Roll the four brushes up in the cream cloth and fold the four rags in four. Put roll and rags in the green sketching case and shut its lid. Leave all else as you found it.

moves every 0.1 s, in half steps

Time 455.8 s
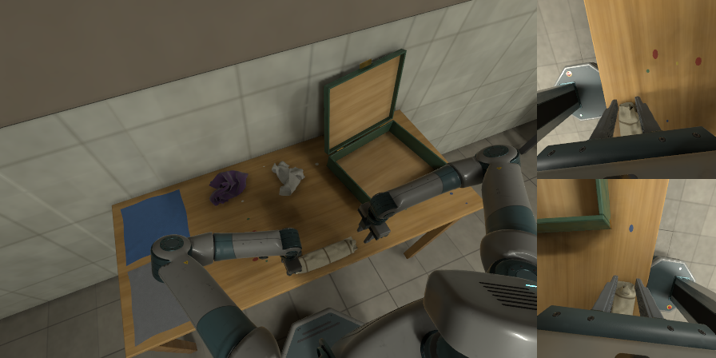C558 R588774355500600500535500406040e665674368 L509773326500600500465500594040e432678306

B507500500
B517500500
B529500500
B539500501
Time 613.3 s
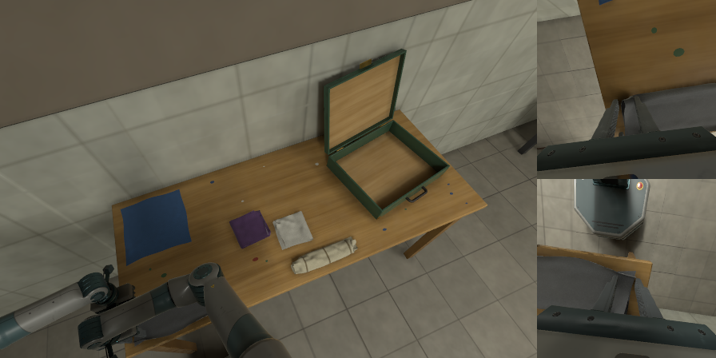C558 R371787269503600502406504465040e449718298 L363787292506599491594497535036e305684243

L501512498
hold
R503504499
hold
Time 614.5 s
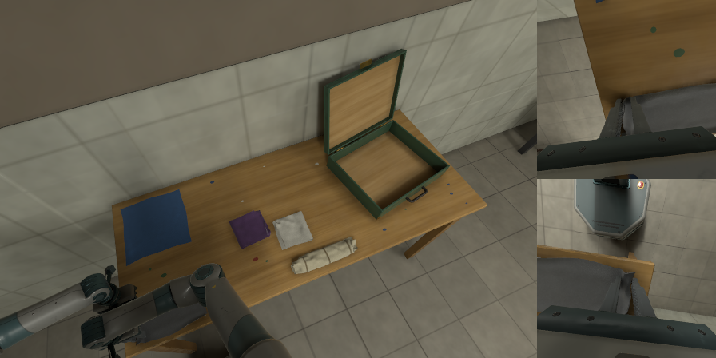C558 R372788270503600502406504465020e450718298 L364788293507599492594496535020e306685243

R513504505 L511502501501500498495
R512504502502500496495 L512502502
R514502503 L512502502499500497495
R512504502502500496495 L512502502
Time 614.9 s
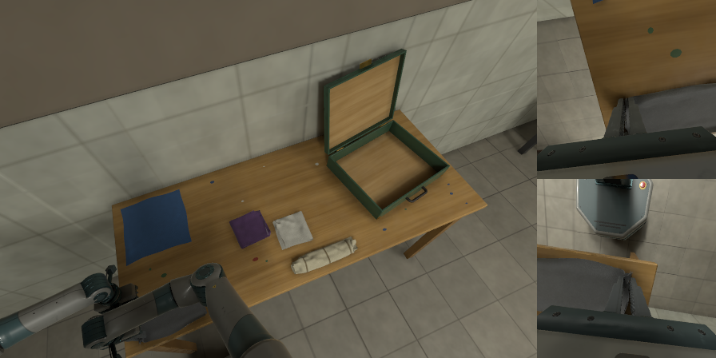C558 R374788270505600503407505465012e450718298 L365788293508599492593495535010e306685244

R513504505 L511502501501500498497
R511504504501500498497 L512502502
R513504505 L512502500
R511504501500500500497 L511502501500500500497
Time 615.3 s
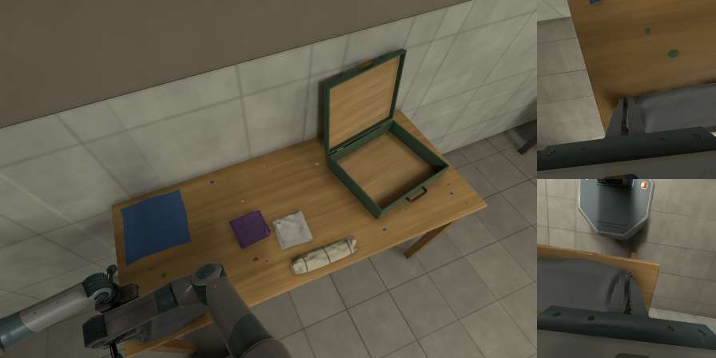C558 R375788271505600503407506465007e451718299 L367788293508599492593495535003e307686244

hold
hold
hold
R506504501501500498497 L503500499500500500497
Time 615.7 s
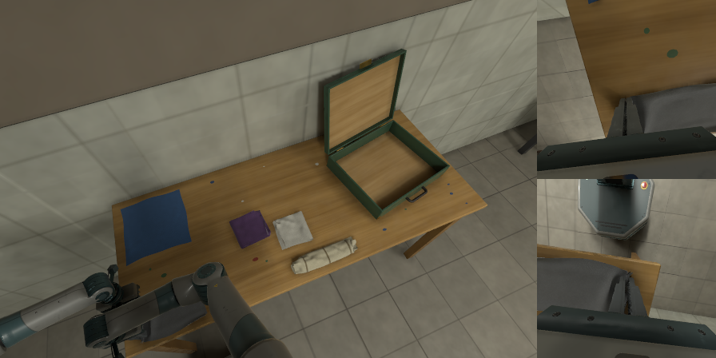C558 R375788271505600503407506465006e451719299 L367788294508599492593495535003e307686244

R506504501501500498504
hold
R504500500502500501500 L503498499500500500504
R506494501502500505500 L504492500501500503500
R509486500502500508500 L506484501499500506500
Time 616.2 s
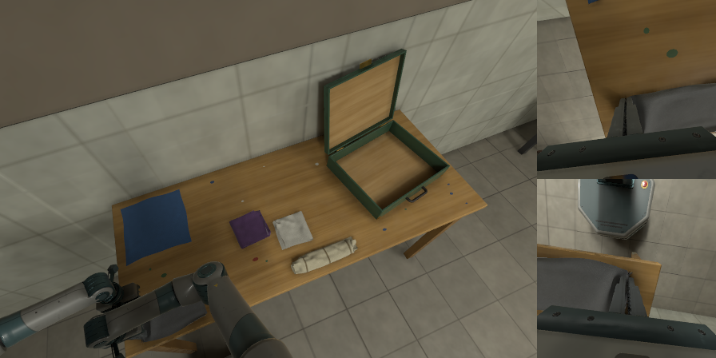C558 R375788271504600504406505465006e452719299 L367788294508599492594495535003e307686245

R509476500503500511500 L508474502499500511500e512480525
R513466501505500512500e525490525 L512466502496500511500
R519458503505500512500 L519458503495502509500
R526454507503500511500 L526454507493502508500
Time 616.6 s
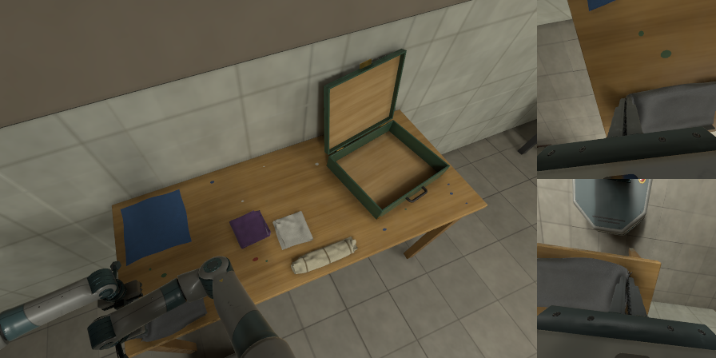C558 R377783272497600506406500465006e456718303 L369782294503599490594501535003e309682249

R532452508501500510500 L531452510493500508500
R539452512499500513500 L541450513492500510500
R547452514497500514500 L549450515493500512500
R554454518495500518500 L557450517493502512500
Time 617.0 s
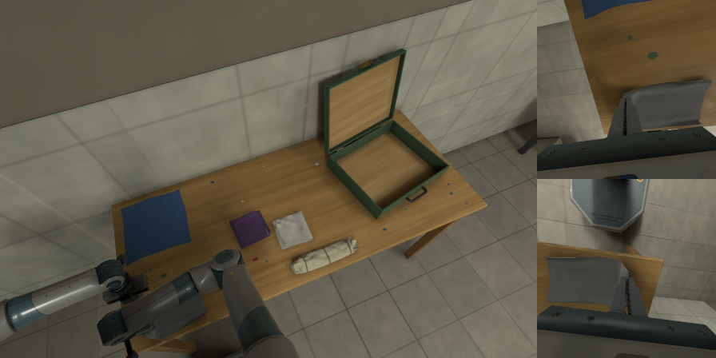C558 R384775274490599506407492465006e464717309 L376775297497599486594507535003e314678256

R557454517493498517500 L558452518494502515500
R550460516494498515500 L552456517495502513500
R543466512495500513500 L544462515496500511500
R530476507495500509500 L529474509
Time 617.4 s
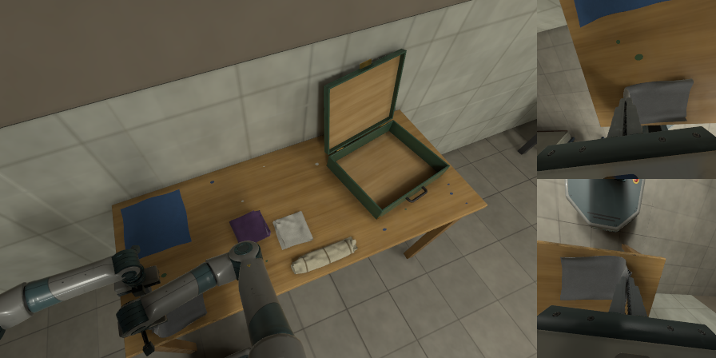C558 R391769277481598502408483465006e477716314 L384768300490598483593515534003e323675265

hold
hold
hold
L501498498
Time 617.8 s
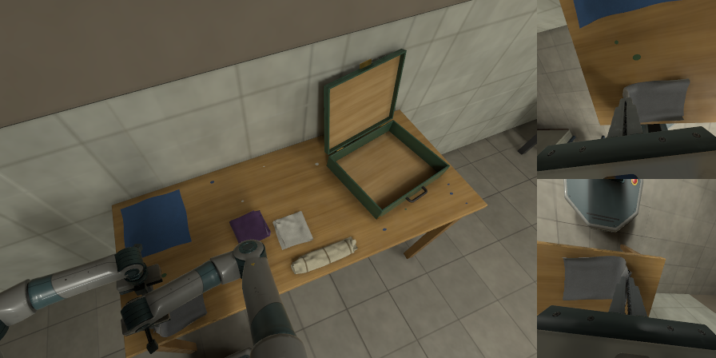C558 R393768277480598501408481465006e480716315 L385767300490598483593516534003e325674267

R501498498
R504498500501500503500 L504498500501500503500
R516496504499500506500e532498508 L516496504499500506500
R532496508495500513500e566500513 L532496508496502511500
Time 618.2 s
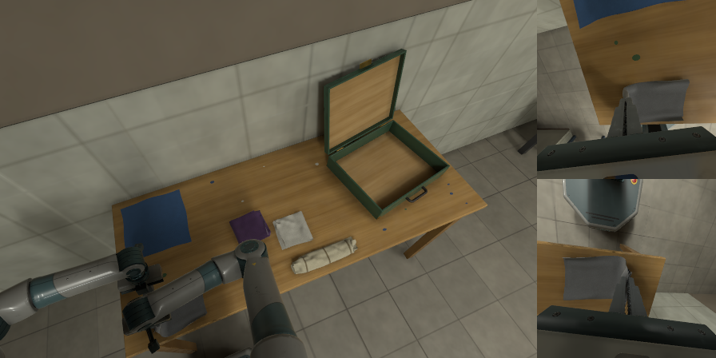C558 R393768278478597501409480465006e482716315 L386767300488598483593517534003e326674268

R550496516492498518500 L550494516493502517500
R562494520490498526500 L566494520493502521500e604494568
R570494522491498529500 L573494524491502525500e617496569
R570498522490500531500 L573498524493502526500
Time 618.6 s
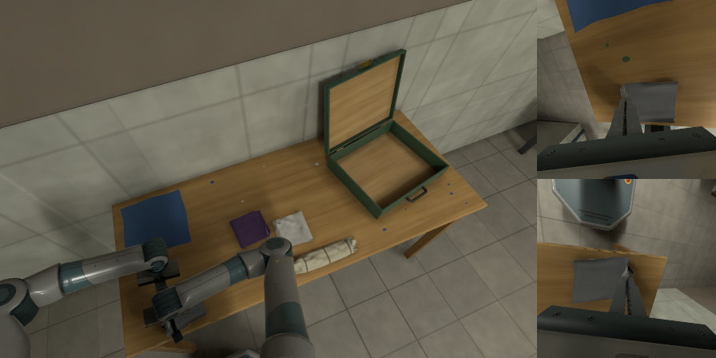C558 R403767282464593496413465466006e501717317 L396766304476595478590530531003e340673278

R568508521490498531500 L570508522493502526500
R565520519488498530500 L566518520493502526500
R562526520488498530500 L565526519491502525500
R560530519490498531500 L560530519492502523500
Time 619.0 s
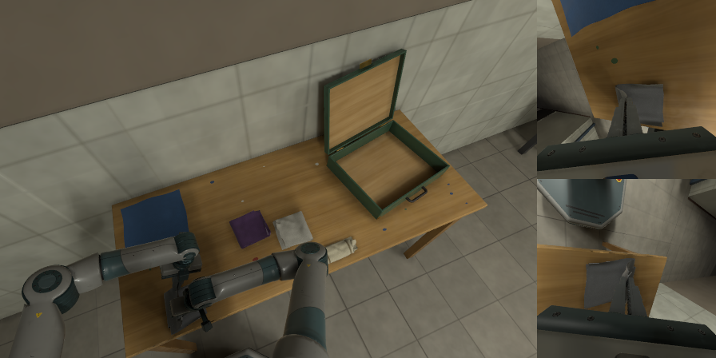C558 R414770285449585489420449468006e527719313 L407769308463589473585544529003e361677286

R552532517491500529500 L555534516492502523500
R544536515492500527500 L545538513495502522500
R533538511491500525500 L534542509496502520500
R526542507493500521500 L524546506496502516500
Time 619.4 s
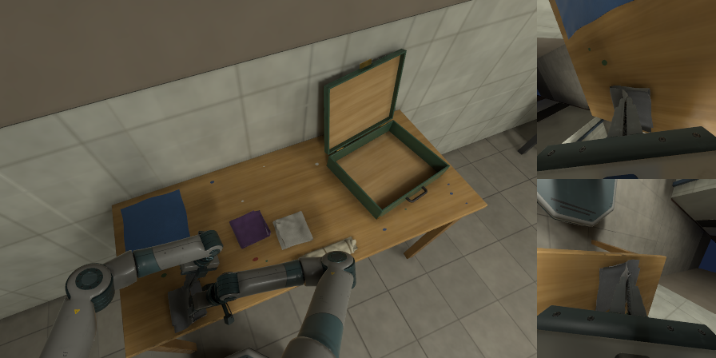C558 R421776288437576485430435471006e546719306 L415776311452582470579556526003e380684289

R519540506496500516504 L518544505498502512500
R516538504497500510500 L516540504
R511530501 L512532502
R509522500 L509524500
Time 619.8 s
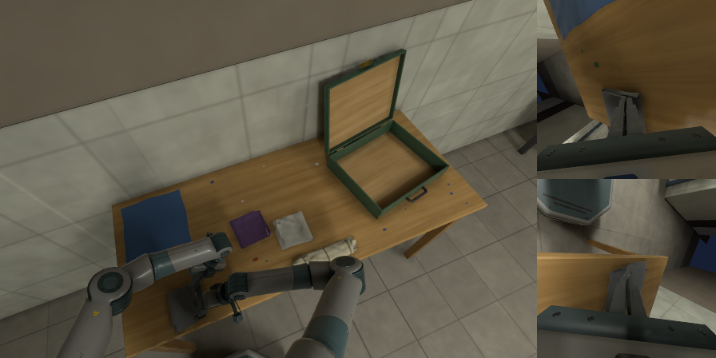C558 R424782289432572483434431472006e553719302 L417783312448580469577559525003e390690288

R504514500
hold
hold
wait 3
R497498496
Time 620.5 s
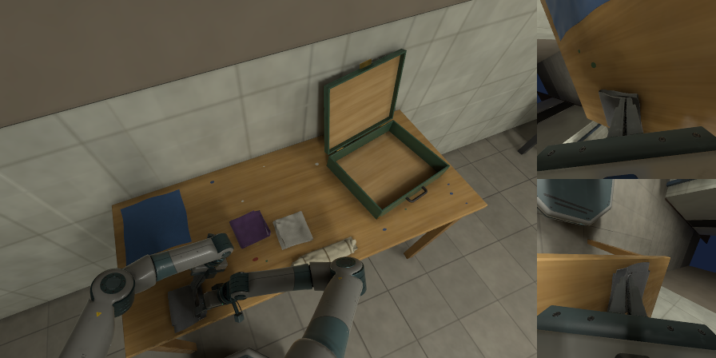C558 R424784289432572483433431472006e553720301 L418784312448580469577559525003e391691288

R496498495 L495500497
hold
R496498495
hold
